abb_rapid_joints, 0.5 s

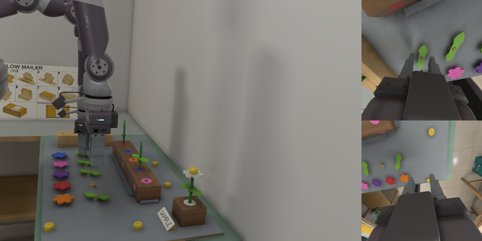R joints 9 26 31 110 -1 13 -9, 372 -240 183, 0 0 -100, 0 -100 0, 40. L joints 3 54 32 93 -3 1 -29, 390 206 41, 0 0 -100, -49 -87 0, 39. Torso joints 861. Base. Camera 268 -1025 491, 36 90 -25, 93 -35 10
T_ROB_R: MoveAbsJ [9.3,26.1,31.1,110.3,-0.7,12.6,-8.7], vmax, fine, tool0;
T_ROB_R: g_MoveTo 40.4;
T_ROB_L: MoveAbsJ [3.0,53.9,31.8,93.1,-3.1,1.3,-29.1], vmax, fine, tool0;
T_ROB_L: g_MoveTo 38.9;
Set_torso [861.2];
Set_base [0.0,0.0,0.0];

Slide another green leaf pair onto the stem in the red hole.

T_ROB_R: MoveAbsJ [9.3,25.9,31.5,110.0,-0.7,12.6,-8.6], vmax, fine, tool0;
T_ROB_L: MoveAbsJ [3.0,56.0,32.6,90.9,-4.3,0.5,-27.9], vmax, fine, tool0;
Set_base [0.1,-0.1,0.0];
